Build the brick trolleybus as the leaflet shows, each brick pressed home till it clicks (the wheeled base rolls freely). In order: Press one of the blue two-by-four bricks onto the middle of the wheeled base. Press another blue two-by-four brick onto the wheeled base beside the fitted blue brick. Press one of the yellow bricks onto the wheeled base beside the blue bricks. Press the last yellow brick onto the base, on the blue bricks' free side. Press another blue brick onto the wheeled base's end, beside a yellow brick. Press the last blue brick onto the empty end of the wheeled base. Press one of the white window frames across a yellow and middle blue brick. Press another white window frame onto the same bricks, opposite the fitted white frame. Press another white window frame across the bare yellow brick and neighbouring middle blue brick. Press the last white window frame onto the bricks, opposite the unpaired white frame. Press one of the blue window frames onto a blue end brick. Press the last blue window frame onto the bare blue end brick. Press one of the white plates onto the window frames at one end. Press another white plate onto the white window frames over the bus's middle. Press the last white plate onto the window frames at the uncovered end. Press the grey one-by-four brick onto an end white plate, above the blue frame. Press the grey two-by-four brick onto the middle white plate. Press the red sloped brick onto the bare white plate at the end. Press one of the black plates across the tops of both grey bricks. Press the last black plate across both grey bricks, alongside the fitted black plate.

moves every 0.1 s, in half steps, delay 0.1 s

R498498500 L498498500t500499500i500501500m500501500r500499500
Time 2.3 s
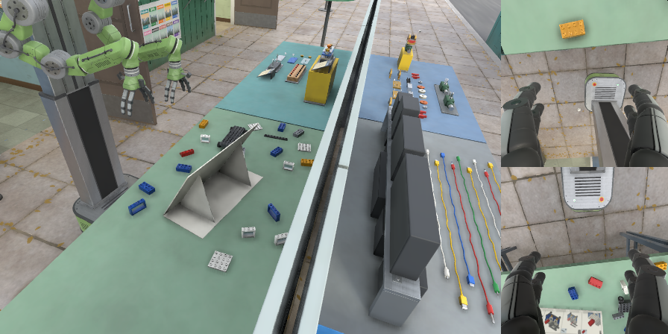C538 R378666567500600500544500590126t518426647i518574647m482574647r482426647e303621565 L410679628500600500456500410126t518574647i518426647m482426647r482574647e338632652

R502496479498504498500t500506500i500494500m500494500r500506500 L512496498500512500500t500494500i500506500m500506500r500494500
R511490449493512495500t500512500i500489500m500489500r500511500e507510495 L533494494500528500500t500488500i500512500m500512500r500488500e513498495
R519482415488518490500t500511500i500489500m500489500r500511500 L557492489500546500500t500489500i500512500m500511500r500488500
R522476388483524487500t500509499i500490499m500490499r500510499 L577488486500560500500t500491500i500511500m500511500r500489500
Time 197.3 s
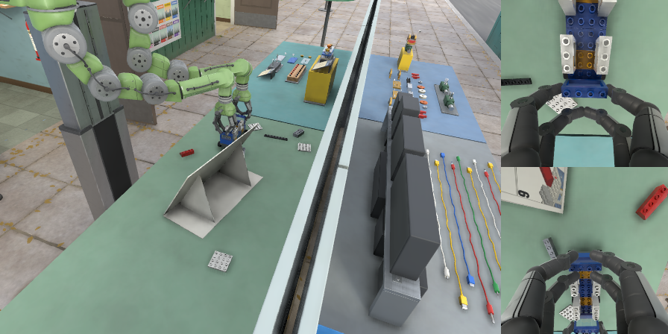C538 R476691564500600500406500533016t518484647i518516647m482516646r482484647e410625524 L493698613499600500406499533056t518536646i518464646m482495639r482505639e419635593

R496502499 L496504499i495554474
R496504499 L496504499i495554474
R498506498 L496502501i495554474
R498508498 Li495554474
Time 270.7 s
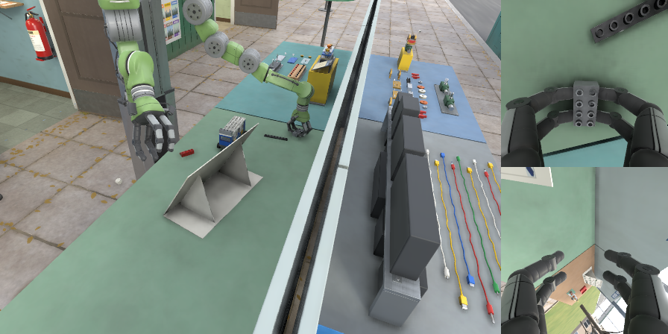C538 R440622418529567432570436467059t519462647i518538647m482537646r482462646e400634512 L572720609500600500424500565026t519522630i518480630m482480629r482522630e501627621

L498488500t499484491
L498480500i500527482m500527483
L498460500
L496444501
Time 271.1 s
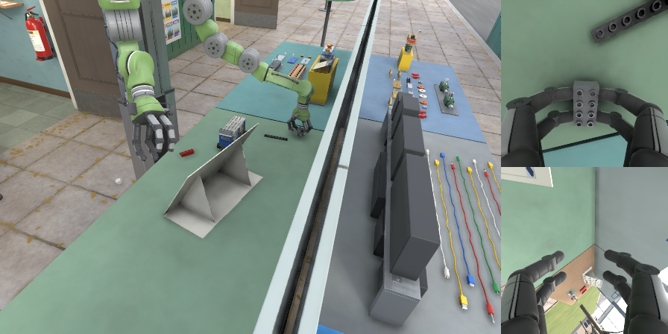C538 R440622418529567432570436467059t519462647i518538647m482537646r482462646e400634512 L572717609500600500424500565026t518522630i518480630m482480629r482522630e501627621

L496440501
L496448503
L498468502
hold
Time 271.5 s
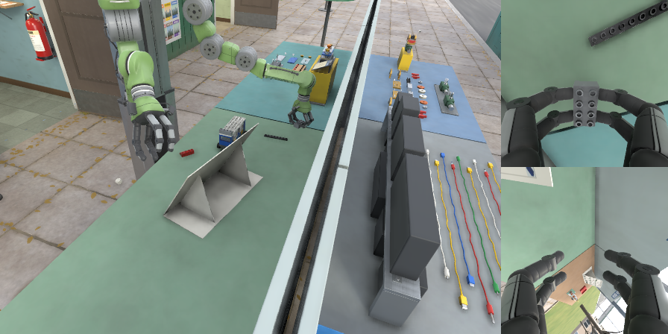C538 R440622418530567432570436467059t519462647i518538647m482537646r482462646e400634512 L572705609500600500424500565026t518522630i518480630m482480630r482521630e497624622

hold
hold
L498486500
L498472500
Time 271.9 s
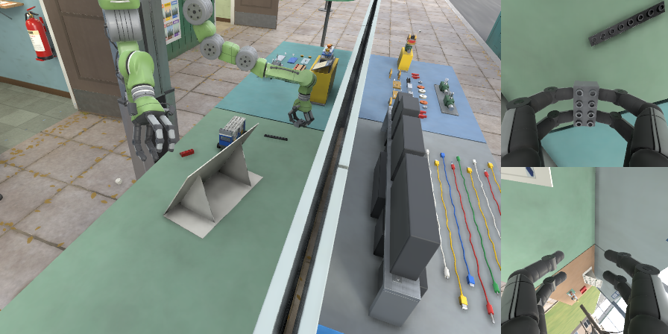C538 R440622418529567432570436467059t519462647i518538647m482537646r482462646e400634512 L572705609500600500424500565026t518522630i518480630m482480630r482521630e497624621

L498478500
L496490501
hold
hold
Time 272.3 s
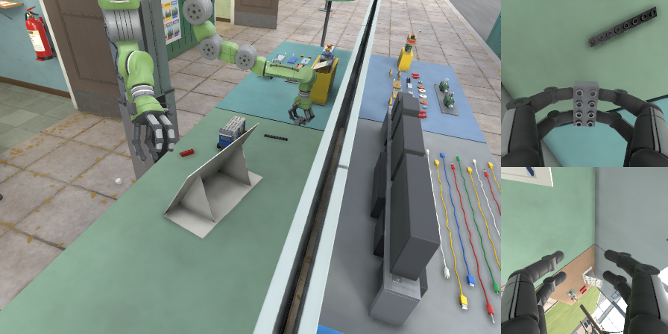C538 R440622418530567432570436467059t519462647i518538647m482537646r482462646e400634512 L572701609500600500424500565026t518522630i518480630m482480630r482521630e497623622

hold
B493498500
B480495499
B466491499
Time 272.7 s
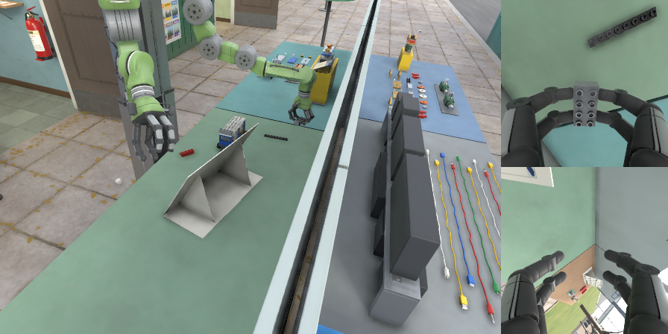C538 R440623418529567432570436467059t519462647i518538647m482537646r482462646e399634512 L571702609499600500424500565026t518522630i518480630m482480630r482521630e496623622

B454487498
B446485498
B442485497
B443485497
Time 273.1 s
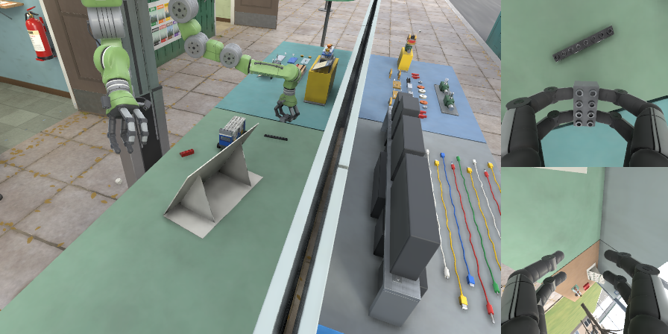C538 R417622426529567431569436467059t519462647i518538647m482537646r482462646e380634519 L549701616500600500424500565026t518522630i518480630m482480630r482521630e477624628

R509504496 L506504497 B448486498
B456488499
B467491499
B479494499
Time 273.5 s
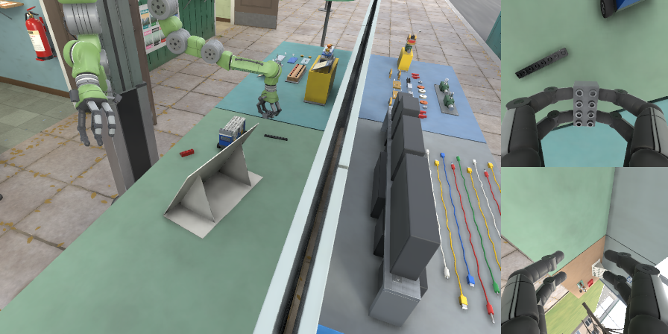C538 R395622433529567431569436467059t519462647i518538647m482537646r482462646e358633527 L528701622500600500425500566026t518522630i518480630m482480630r482521630e457623635

hold
hold
hold
hold
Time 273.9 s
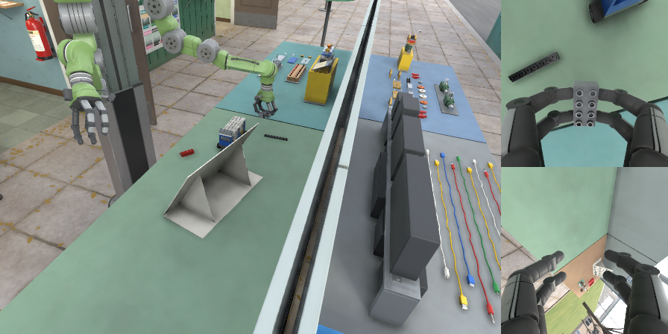C538 R392622434529567431569436467059t519462647i518538647m482537646r482462646e353634529 L525701623500600500425500566026t518522630i518480630m482480630r482521630e451623637

hold
hold
hold
hold
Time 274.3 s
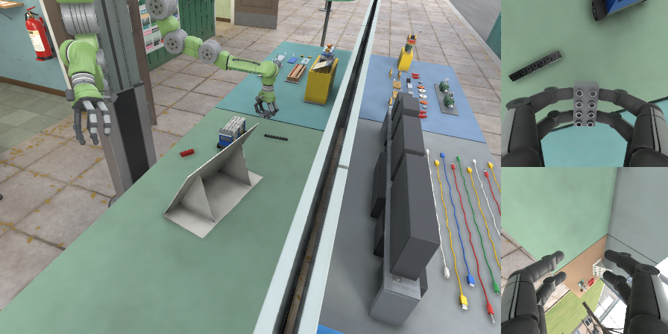C538 R392622434529567431569436467059t519462647i518538647m482537646r482462646e353634529 L526701623500600500425500566026t518522630i518480630m482480630r482521630e451623637

hold
Lt501484490i499527483m499528482r499470481
L497492496500502500500
R496498503 L484468489500512500500
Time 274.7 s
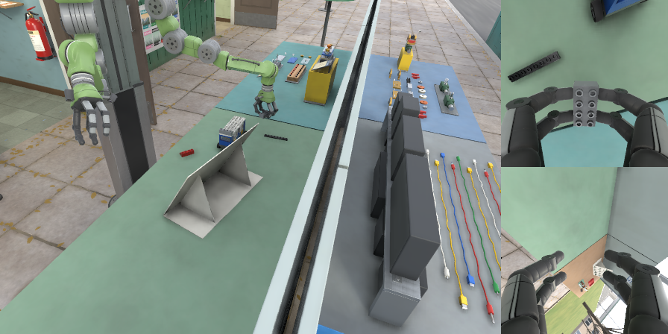C538 R392622434529567431569436466059t519462647i518538647m482537646r482462646e353634529 L526701623500600500425500566026t520522629i518480630m482480630r482522630e451623637

L470444479500522500500
L457420467500530500500
L449412455500538500500
L439420444500548500500
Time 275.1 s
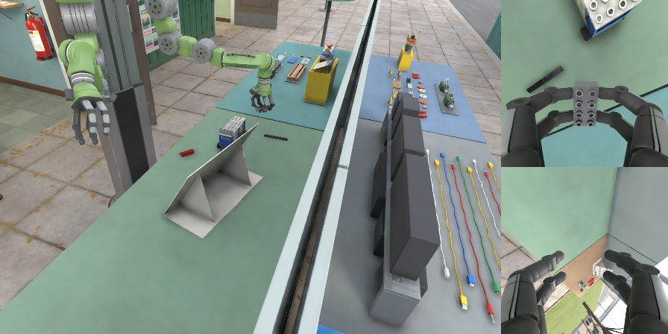C538 R392622434529567431569436467059t519462647i518538647m482537646r482462646e353634529 L519688617501600500438501578027t520523629i518480630m482480630r482522630e445622636

L431440438500556502500
L424464431502564502500
L419486426502568502500
L414504423501568504500
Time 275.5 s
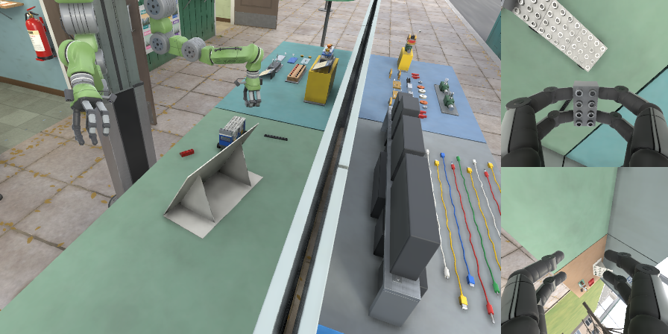C538 R392622434529567431569436466059t519462647i518538647m482537646r482462646e353634529 L504677603501600501477500597027t520523629i518480630m482480630r482522630e433620632

L417518426501566504500
L425530435500560502500t498484492r499470480
L442538450500546502500
L464542470500528502500
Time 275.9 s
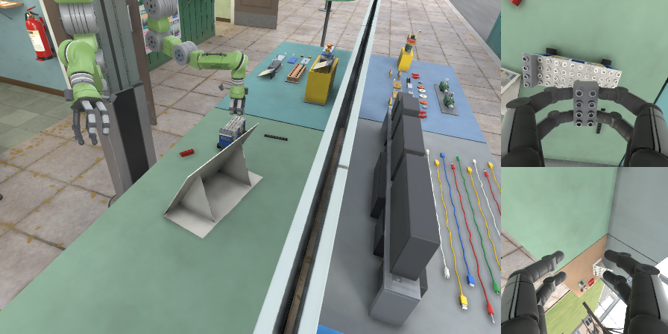C538 R392622434529567431569436466059t519462647i518538647m482537646r482462646e353634529 L488682588501600501523498597026t519522629i518480630m482480630r482522630e423624629

L483536485498514500500
L493520497498506500500
L498506502t501483490
hold
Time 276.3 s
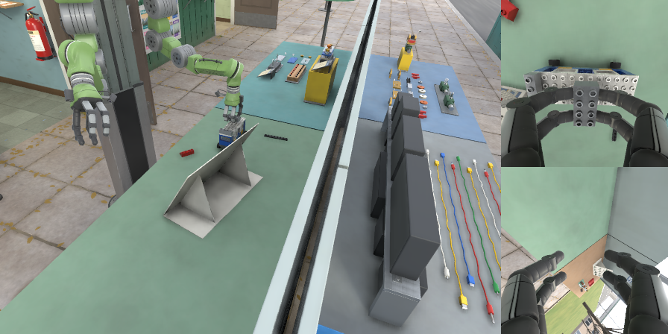C538 R392622434529567431569436467059t519462647i518538647m482537646r482462646e353634529 L484688585500600501532499595026t517522630i518480630m482480630r482522630e421628629

hold
hold
hold
L496504503
L494512503
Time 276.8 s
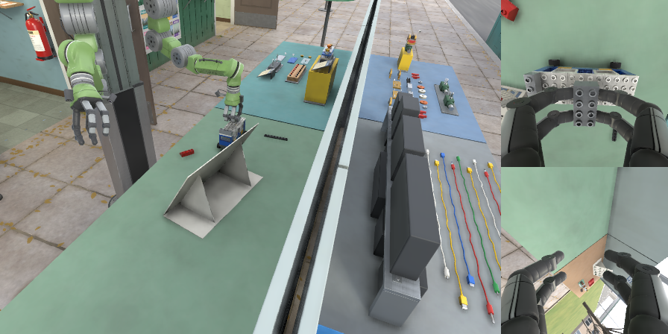C538 R392622434529567431569436466059t519462647i518538647m482537646r482462646e353634529 L484688585500600501532499595026t517522630i518480630m482480630r482521630e421628629

L494524503
L497530505
L499524504
L498512502
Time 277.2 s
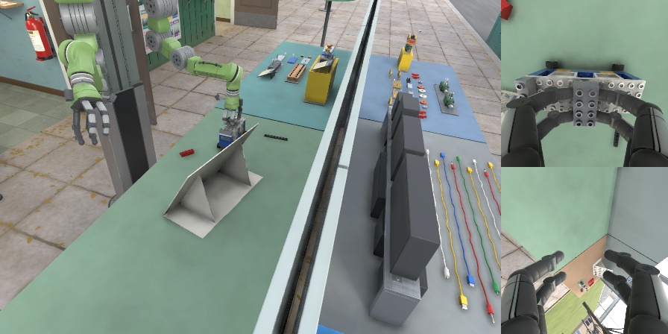C538 R392622434529567431569436467059t519462647i518538647m482537646r482462646e353634529 L484694585500600501532499595026t517522630i518480630m482480630r482521630e420630629

L500506500
L498504502
L496502503i499527483m499528481r499470480
L496502503i499527483m499528481r499470480
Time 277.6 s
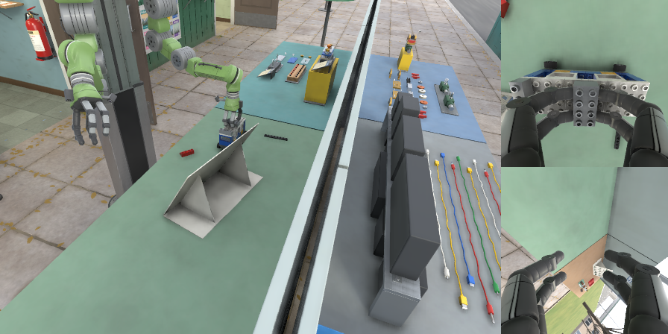C538 R392622434529567431569436467059t519462647i518538647m482537646r482462646e353634529 L484695585500600501532499595026t517522630i518480630m482480630r482521630e420631629

L500504502i499527483m499528481r499470480
L502504502i499527483m499528481r499470480
L500510502i499527483m499528481r499470480
L499516504i499527483m499528481r499470480
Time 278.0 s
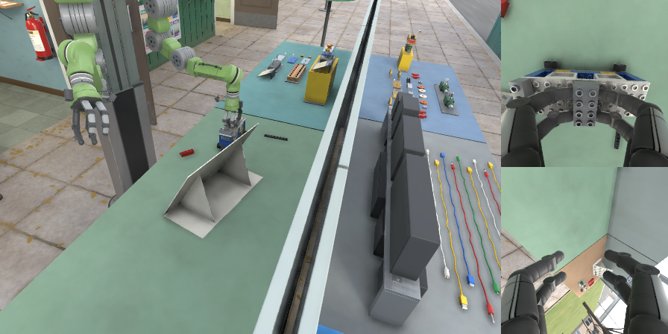C538 R391622434529567431569436467059t519462647i518538647m482537646r482462646e353634529 L484695585501600501532499595026t517522630i518480630m482480630r482521630e421631629

L499522504i499527484m499528482r499470481
L499530504i498527484m499528482r499470481
L499532504500500500500t501484491i500528482
L499528504
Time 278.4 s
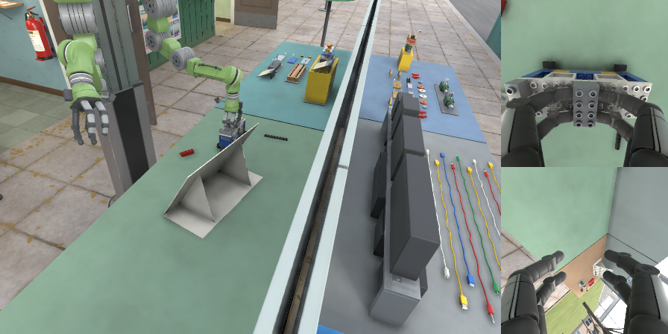C538 R391622434529567431569436467059t519462647i518538647m482537646r482462646e353634529 L484696585501600501532499595026t517522629i518480629m482480629r482522629e421631629

L499530506501500504500
L499530506502500510500
L499530506503498507500
L499526504502498502500
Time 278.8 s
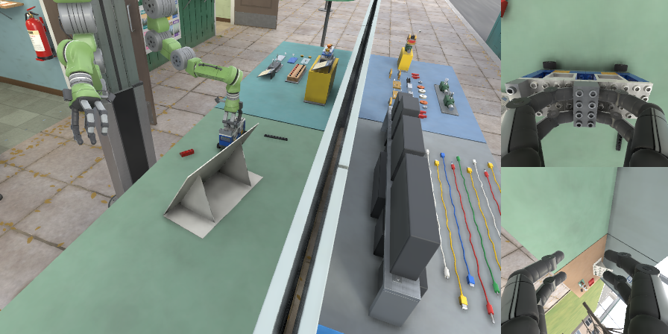C538 R391622434529567431569436467059t519462647i518538647m482537646r482462646e353634529 L484696585500600501533499595026t518523629i518480629m482480629r482522629e422631628

L499514504
L499502506500500502500e496506503
L499500504e498504502
Le500502500
